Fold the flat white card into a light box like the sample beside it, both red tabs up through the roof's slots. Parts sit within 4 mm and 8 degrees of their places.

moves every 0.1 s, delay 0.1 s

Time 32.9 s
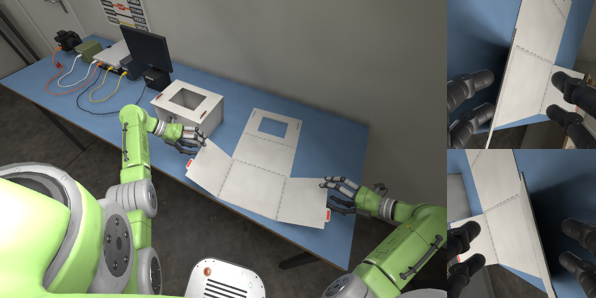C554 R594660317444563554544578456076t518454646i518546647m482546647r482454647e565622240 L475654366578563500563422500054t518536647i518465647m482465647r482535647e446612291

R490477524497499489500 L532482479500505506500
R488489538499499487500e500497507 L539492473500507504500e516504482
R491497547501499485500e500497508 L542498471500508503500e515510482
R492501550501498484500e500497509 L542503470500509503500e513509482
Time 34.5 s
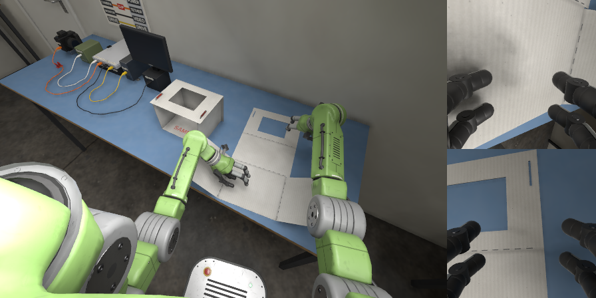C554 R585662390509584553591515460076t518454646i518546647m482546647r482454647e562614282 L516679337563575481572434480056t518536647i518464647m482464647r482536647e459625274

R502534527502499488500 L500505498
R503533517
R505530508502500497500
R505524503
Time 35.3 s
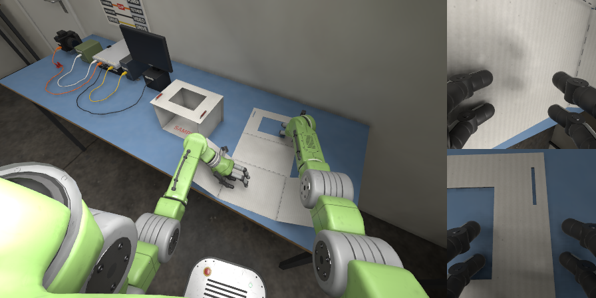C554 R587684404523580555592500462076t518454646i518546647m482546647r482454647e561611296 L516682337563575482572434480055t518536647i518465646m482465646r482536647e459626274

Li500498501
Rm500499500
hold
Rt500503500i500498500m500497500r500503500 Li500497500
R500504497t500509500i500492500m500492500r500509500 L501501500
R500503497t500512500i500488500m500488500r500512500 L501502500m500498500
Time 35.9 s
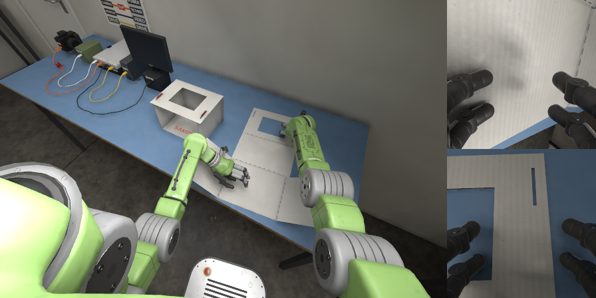C554 R587684405523580556592500462075t518455646i518546647m482546646r482454646e561610297 L516682337563575482572434480055t518536647i518465647m482465646r482536647e459626274

Rt500512500i500488500m500488500r500512500 Lm500497501
R500503498499499500500t500510500i500488500m500488500r500512500 Li500496501
Rt500505500i500495500m500490500r500510500 Li500495501
Rt500503500i500495500m500495500r500505500 Lm500496501
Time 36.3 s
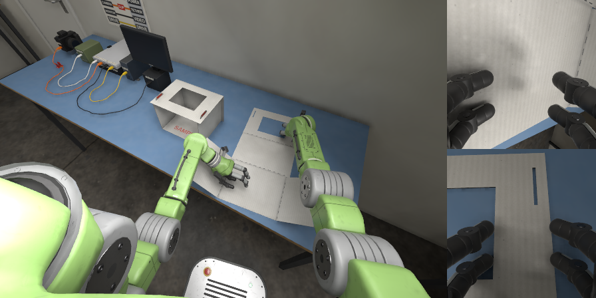C554 R587684405523580556593500462049t518469646i518533647m482535646r482464646e561610297 L516682338563575482573434480055t518536647i518466646m482465646r482536647e459626274

Rm500501500r500505500 Li500495501
Rt500502499i500496499m500496499 Lm500496501
Rt500508498i500488497m500487497r500513497 Li500495501
Rt500514496i500480493m500477494r500522494 Li500494501m500495501
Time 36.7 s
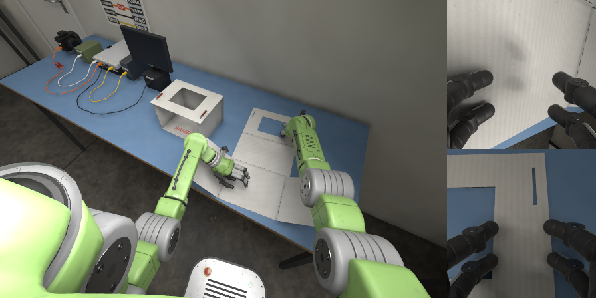C554 R587684405523580556593500463041t518472646i518528647m482534647r482468647e561610297 L516682338563575482573434480055t518536647i518465646m482465647r482536647e459626275

Rt500515495i500478492m500473492r500526492
Rt500493502i500509502m500494500r500505500
Rt500488504m500493500
R500501497500501500500i500518506m500492500r500506500 Li500494501
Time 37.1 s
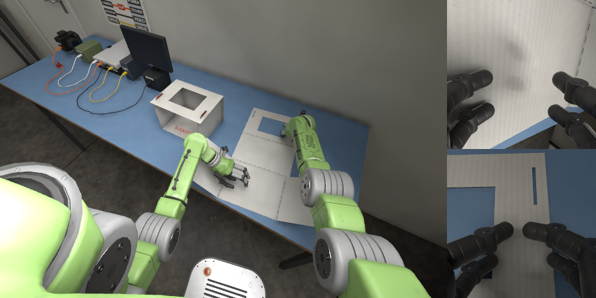C554 R587684405523580556593500463010t518484643i518510641m482533647r482468647e561610297 L516682338563575482573434480055t518536647i518465647m482465647r482536647e459626275

R500498496502501499500m500491500r500507500 Lm500495500
R499491496505500498500m500490499r500508499 L500502499
R499481495507500497500m500490498r500509499 Li500493500
R497470492510500496500m500489498r500510498 Lm500494500
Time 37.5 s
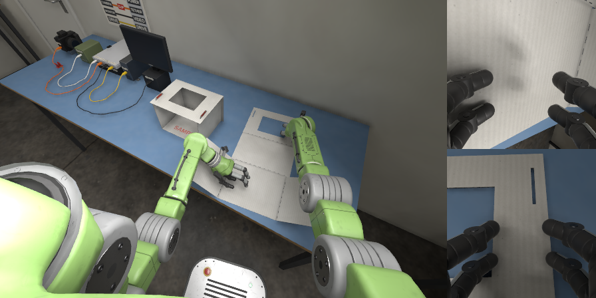C554 R586682404524578558593500462040t518472647i518528647m482532648r482467648e560614293 L516682337563576481573434480055t518536647i518465647m482465647r482536647e459626274

R496462489511500496500m500488497r500511498
R494459485511500496500r500512498
R492458482511500496500m500487497r500513497 Li500493501
R491459479511500495500m500486496r500514497 Li500493501
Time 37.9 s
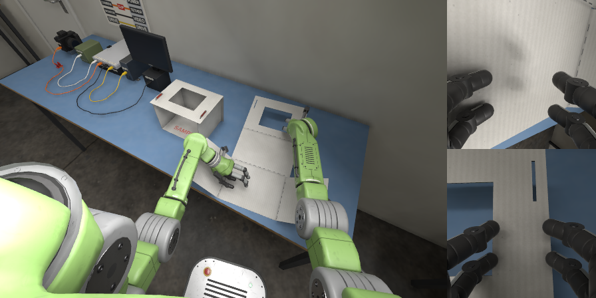C554 R585667400528566569593500462040t518472647i518528647m482532648r482467648e557622280 L516682337563575482573434480056t518536647i518464646m482464646r482536647e459626274

R490461476511500495500m500485496 Lm500495501
R488464473511500495500m500484496r500515496 Li500493501
R487467471512500495500m500483495r500516496
R487472469514500495500m500482495r500516495
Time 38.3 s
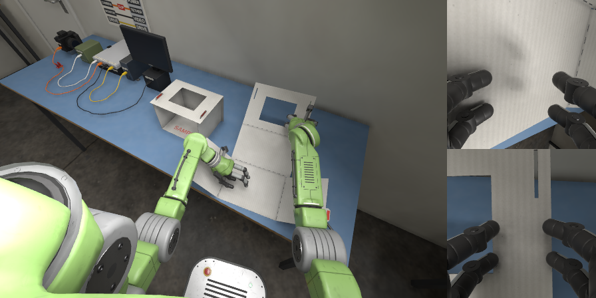C554 R581649391532552579593500462040t518472647i518528647m482533648r482468648e553627265 L516681338563575481573434480056t518536647i518464646m482464646r482536647e459626274

R487476469515500494500m500481494r500517495 Li500493501
R487481468516500493500m500480494
R487483468517500493500m500479494r500519495
R487486467517500494500m500478494r500520494
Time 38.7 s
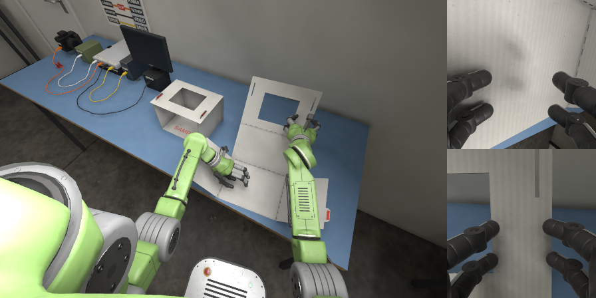C554 R576638378536530588593499462040t518472647i518528647m482533647r482468647e551634247 L516681338563575481573434480056t518536647i518464647m482464646r482536647e459626275

R487488468516500494500
R489492475513500495500m500477493r500521494
R492496484508500497500m500476493r500522493 Lm500496501
R496498493r500523493
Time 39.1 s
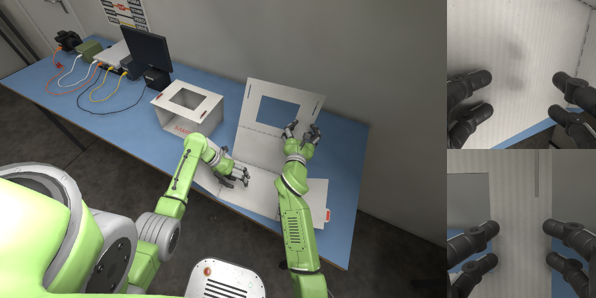C554 R571632365538506592593500462040t518472647i518528647m482533647r482467647e550639231 L516681338563575482573434480056t518536647i518464647m482464646r482536647e459626275

R500500501m500475492r500524493
R504504511495500502500m500474492r500525492
R508507521490500504500m500473492
R511511528486500506500m500472491r500526492
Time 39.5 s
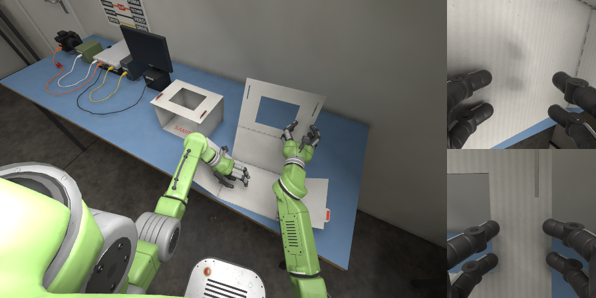C554 R571632366538506592593500462040t518472647i518528647m482533647r482467647e550639232 L516681338563576482573434479056t518536647i518464647m482464647r482536647e459626275

R513514531483500507500m500471491r500527491
R512517531483500507500m500471490r500528491
R511519529483500507500m500470490
R511521528483500507500m500469490r500529490
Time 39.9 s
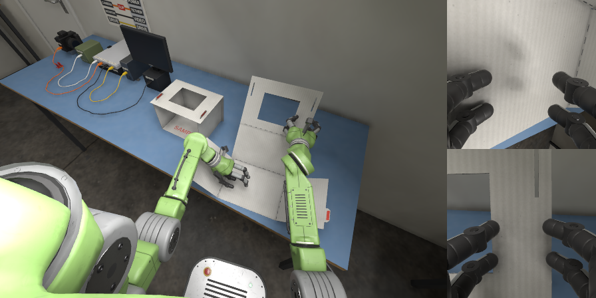C554 R576638379536530588593500462040t518472647i518528647m482533647r482468647e551634248 L516681338563576482573434479056t518536647i518464647m482464647r482536647e459626275

R511523527482500507500m500468489r500530490 L500502499500500499500
R510526525482500507500m500467489r500531489
R509527523483500507500m500467488 Lm500497501
R509529521483500507500m500466488r500532488
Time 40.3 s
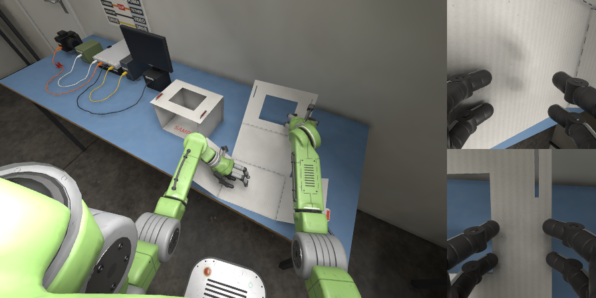C554 R581649391532555577593499462040t518472647i518528647m482533647r482468647e554626266 L516681338563575482573434479056t518536647i518464647m482464647r482536647e459626275

R508529519483500507500m500465487r500533488
R506524514486500506500m500464487
R504517509491500504500r500534487 Li500493500
R501509503495500502500m500463486r500535487
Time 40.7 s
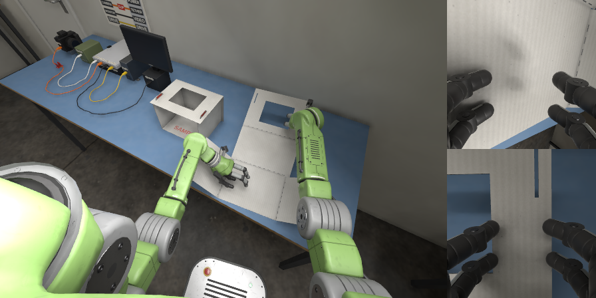C554 R584661398525574562593500463040t518472647i518528647m482533647r482468647e558616283 L516681338563575482573434479056t518536647i518464647m482464647r482536647e459626274

R500502500m500462485r500536486
Rm500461485
Rm500461484r500537485 Lm500496500
Rt500496500i500504500m500463486r500534487
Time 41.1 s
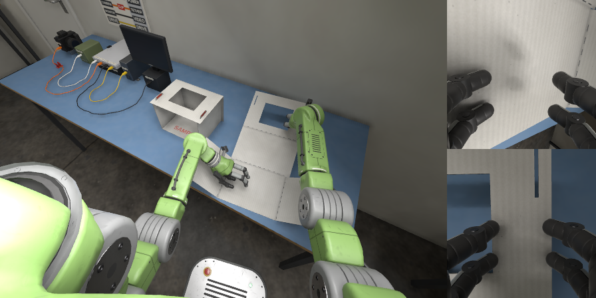C554 R585663400524577559593500463040t518472647i518528647m482533647r482468647e558614286 L516681338563575482572434479057t518536647i518464646m482464647r482536647e459626274

Rt500491500i500509500m500469488r500529489
Rt500486500i500514500m500475491r500523491
R500501499t500485500i500515500m500480493r500517493
R500502500499500501500m500483494r500515494
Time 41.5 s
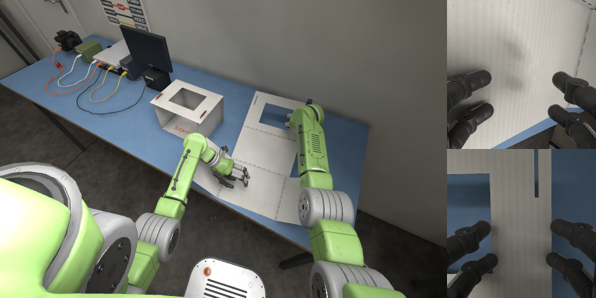C554 R585663400524577559593500462061t518461647i518538647m482533647r482467647e558614286 L516681338563575482572434479057t518536647i518464646m482464647r482536647e459626274

Rm500485495r500513495 Li500494501
R499501499m500488496r500510497
R499501499499500500500m500490497r500508498
R499502500i500501500m500493498r500506498
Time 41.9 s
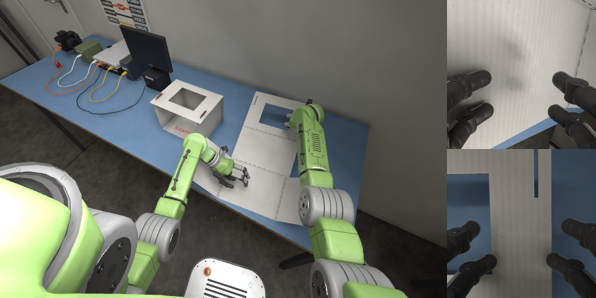C554 R585664400524578558593500462076t518454647i518546647m482533645r482467645e559614287 L516681338563575482572434479057t518536647i518464646m482464647r482536647e459626274

R499503500499500501500m500495499r500503499
R500504500498500502500m500498499r500501500
R501507502498500502500m500500499r500498501
R502511505498500502500m500503500r500494501
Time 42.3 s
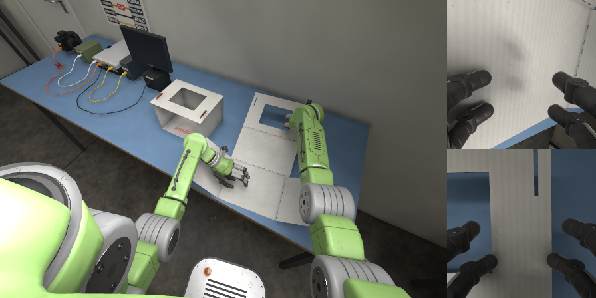C554 R585666400523579556593500462077t518454647i518546647m482532645r482467645e559613288 L516681338563575482572434479057t518536647i518464646m482464647r482536647e459626274

R503513506497500502500m500511502r500489502 Li500495501
R503514506497500503500m500513502r500489501
R503515505497500503500r500492500
R503514505497499503500
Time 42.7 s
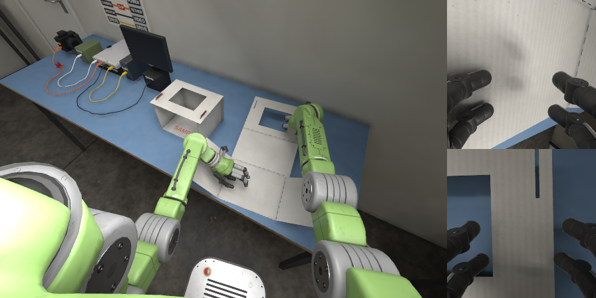C554 R586673403520583553593502462077t518454647i518546647m482543647r482457647e561609294 L516681338563575482572434479056t518536647i518464647m482464647r482536647e459626274

R502510504498499502500r500498500 Lm500497500
R501506502499500501500
R501502500m500501500
R500500499
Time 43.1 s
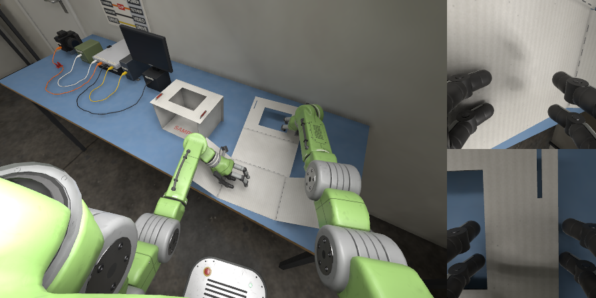C554 R587677405517585550593503463077t518454647i518546647m482546647r482454647e563605299 L516681338563575482572434479056t518536647i518464647m482464646r482536647e459626274

hold
hold
R500502500499500500500t500503500i500498500m500497500r500503500
R500505500499500501500t500505500i500495500m500495500r500505500 Lm500497501
R498506500500499504500r500505500
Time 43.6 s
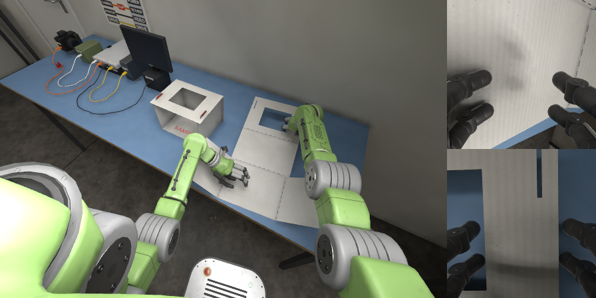C554 R587677405517585550593503463076t518454647i518546647m482546647r482454647e563604300 L516681338563575482572434479056t518536647i518464647m482464646r482536647e459626274

R497507499501498508500t500505500i500495500m500495500r500505500
R496500500502497511500i500496500m500495500r500505500
R496494500502496512500t500512499i500483498m500483498r500517498
R497486498502496510500t500503500i500495500m500495500r500505500
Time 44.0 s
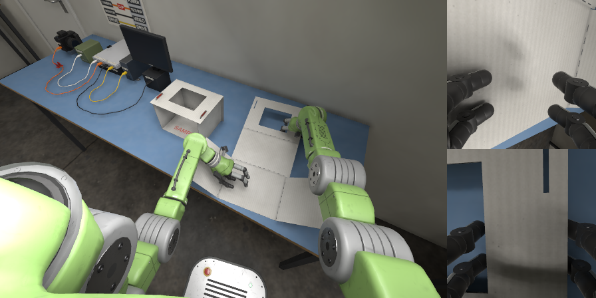C554 R586680406507586551593513465064t518460647i518540647m482540647r482460647e566603301 L516681338563575482572434479056t518536647i518464647m482464647r482536647e459626274

R499479496502497506500t500498500i500502500m500503500r500497500
R497472492504496503500i500508501r500492501
R496464488506496501500
R495460483507495500500t500499500i500502500 Lm500496500
